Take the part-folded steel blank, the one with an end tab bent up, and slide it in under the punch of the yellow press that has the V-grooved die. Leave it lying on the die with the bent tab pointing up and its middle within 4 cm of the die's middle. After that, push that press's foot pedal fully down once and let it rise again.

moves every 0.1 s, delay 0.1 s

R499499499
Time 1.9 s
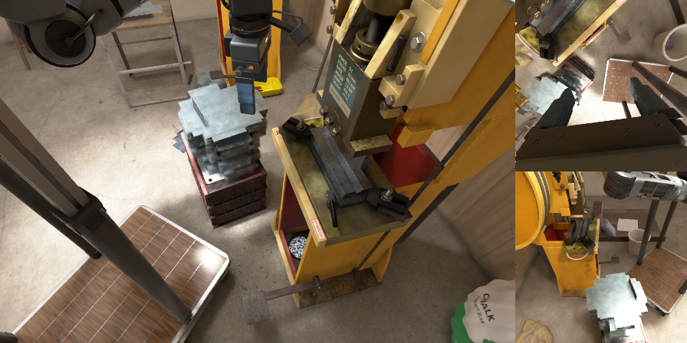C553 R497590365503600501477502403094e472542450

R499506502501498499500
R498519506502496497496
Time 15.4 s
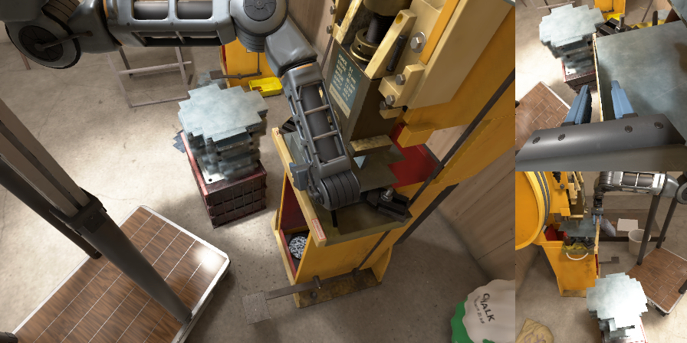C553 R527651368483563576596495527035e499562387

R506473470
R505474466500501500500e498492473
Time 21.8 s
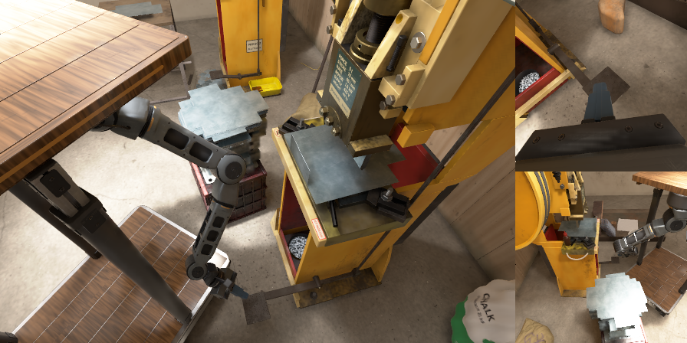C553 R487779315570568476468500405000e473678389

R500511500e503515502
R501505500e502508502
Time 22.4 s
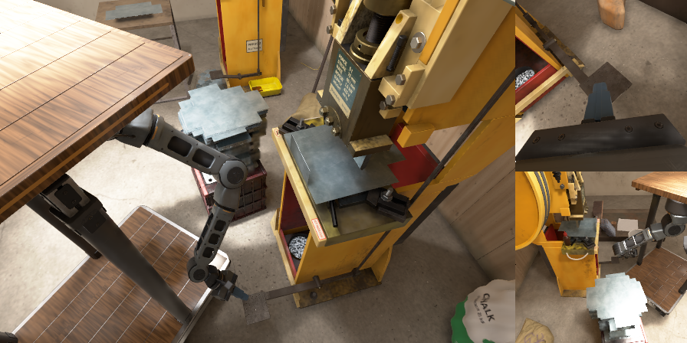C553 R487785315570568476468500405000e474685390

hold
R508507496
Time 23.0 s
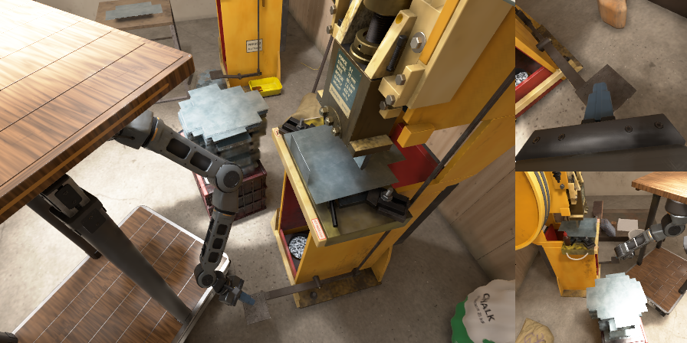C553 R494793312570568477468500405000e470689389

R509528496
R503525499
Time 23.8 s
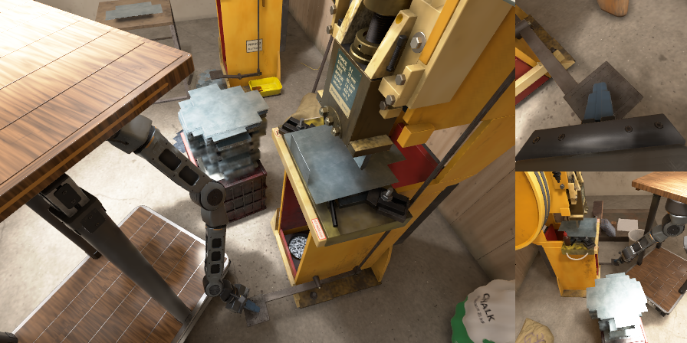C553 R498813311571566476468500405000e455701379

R502515500
R501512500
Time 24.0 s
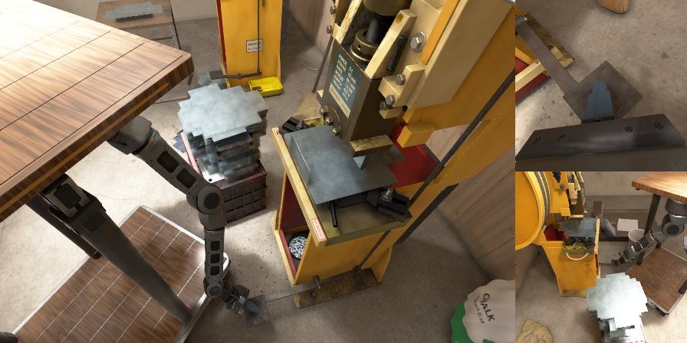C553 R498816311571566476468500405000e453703376

R501511500
R501510500
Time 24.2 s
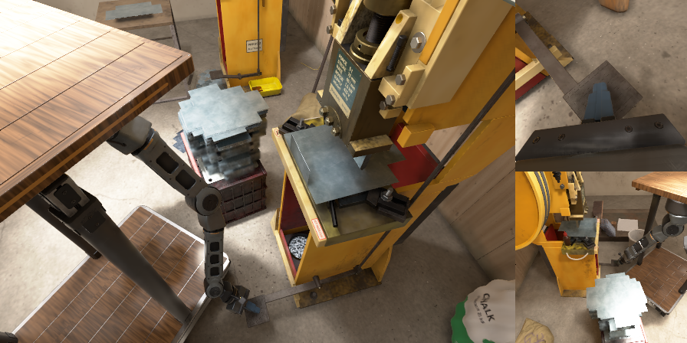C553 R498817311571566476468500405000e451703375

hold
hold
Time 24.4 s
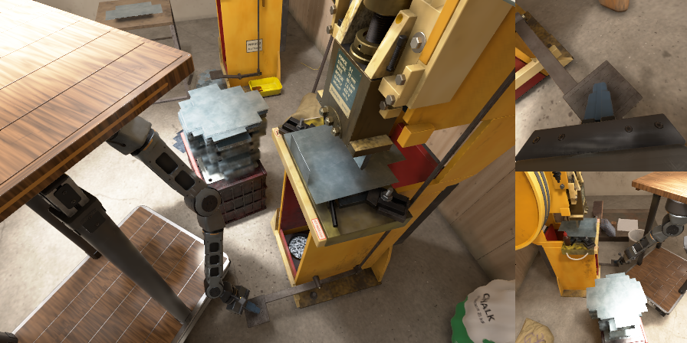C553 R498817311571566476468501405000e451704375

R501508500
R501509500
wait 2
R501498499
R501485499
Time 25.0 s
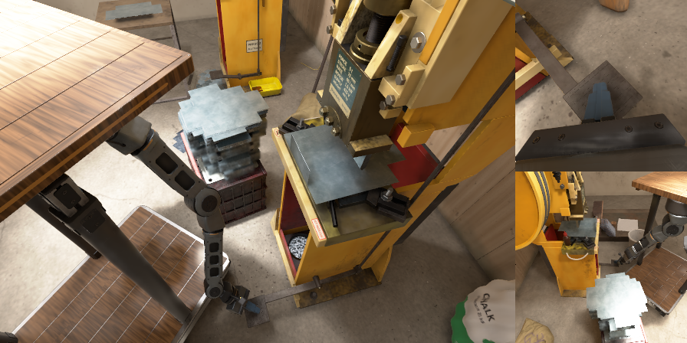C553 R498817311571566476468501405000e451704374

R501477500e521487517
R502474500500500501540
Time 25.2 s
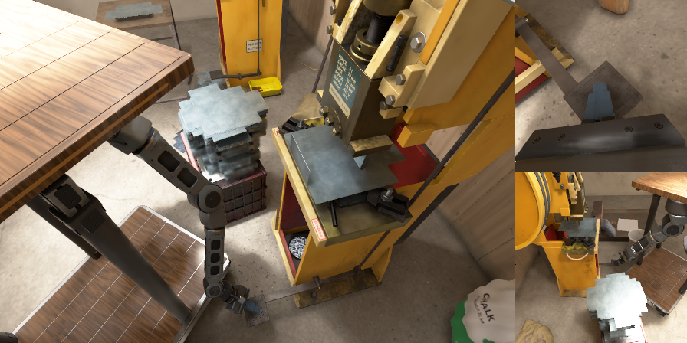C553 R498813311571566476468501405000e454702379

R502473500500500501540
R500471500500500501540
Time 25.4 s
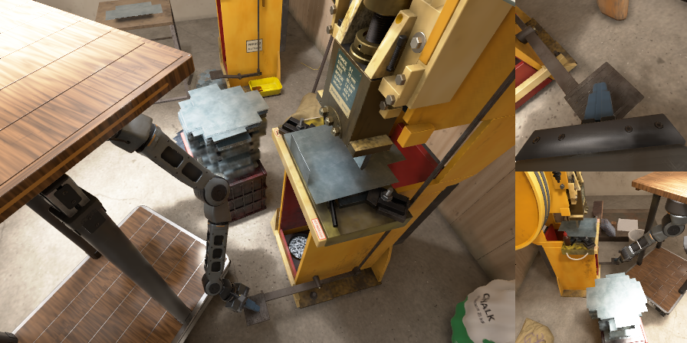C553 R498806311571567476468501405000e459698383

R494469502500501500540
R489463504500500500540
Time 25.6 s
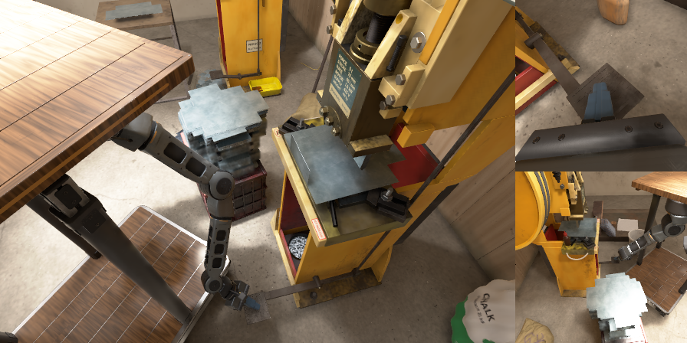C553 R498800311570567476468500405000e463696387

R483461506500500500540
R480462507500500500540e512486518
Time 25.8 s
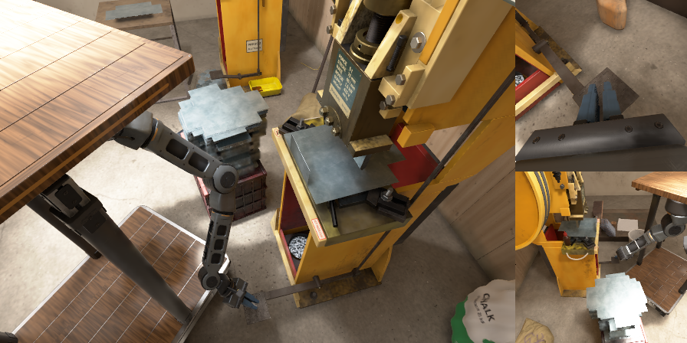C553 R496792312570567476468500405016e466693391

R481468507500500500540e510489514
R486476505500500500540e506493510
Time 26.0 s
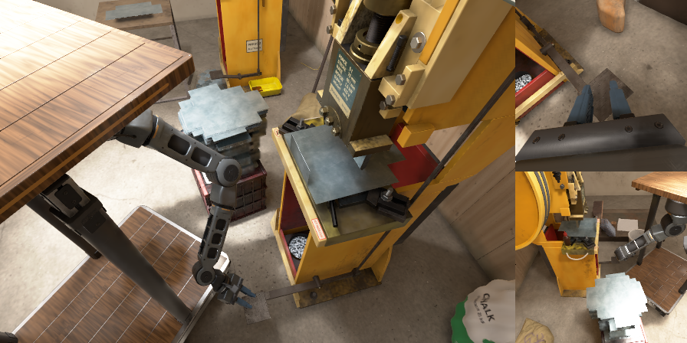C553 R491784313570567476467500405034e469690396

R493487503500500499540e502497505
R497495501500500499540
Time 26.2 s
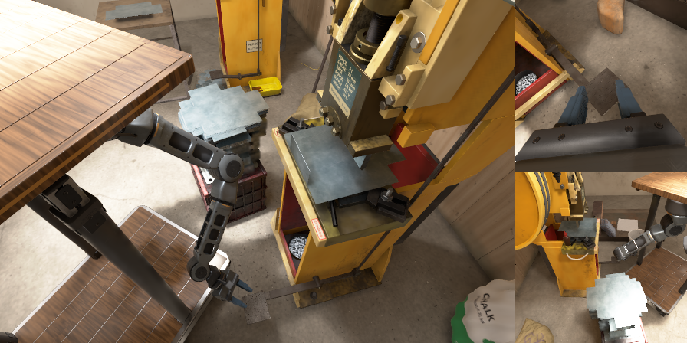C553 R488779314570567476467500405052e470688398

R499499500500500500532
R499499500
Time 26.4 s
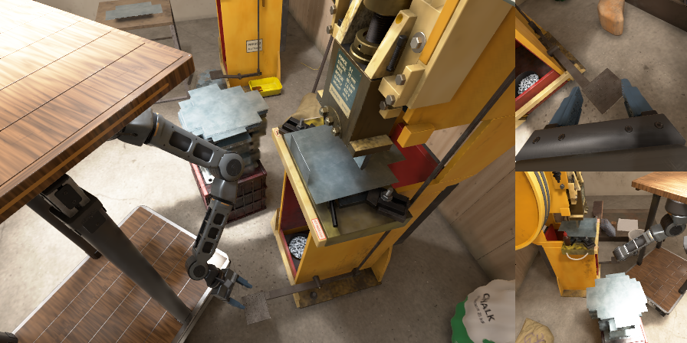C553 R488778314570567476467500405070e470688398

hold
hold
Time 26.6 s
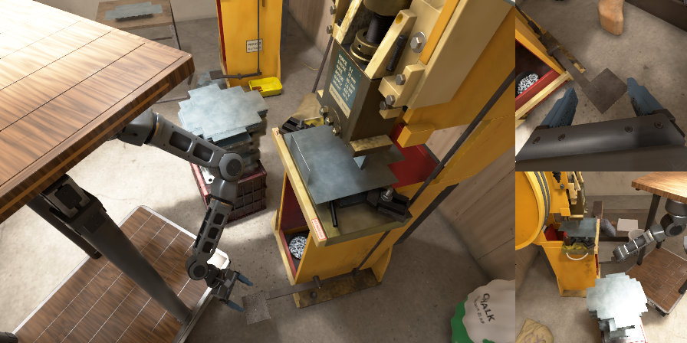C553 R488778314570567476467500405088e470687399

hold
hold
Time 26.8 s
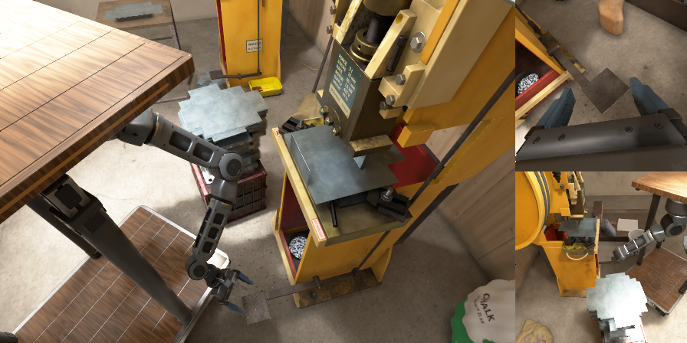C553 R488778314570567476467500405093e470687399

hold
hold
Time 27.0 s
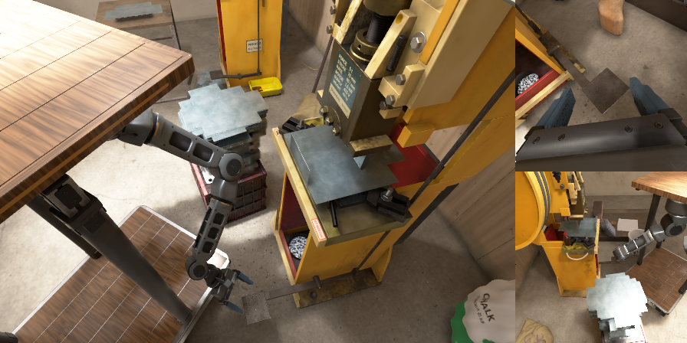C553 R488778314570567476467500405093e470687399

hold
hold
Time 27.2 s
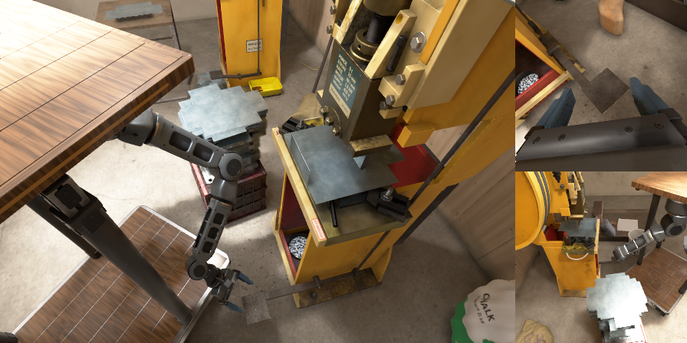C553 R488778314570567476467500405093e470687399

hold
hold
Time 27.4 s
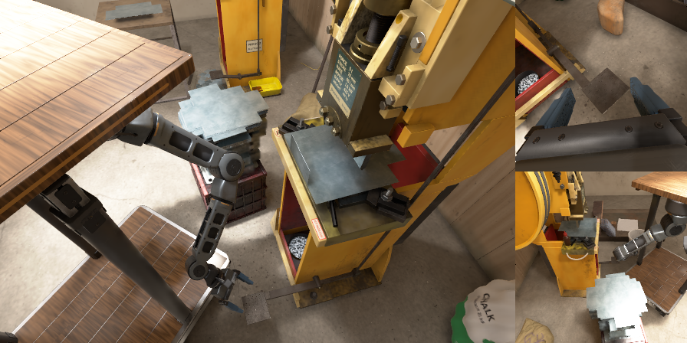C553 R488778314570567476467500405093e470687399

done
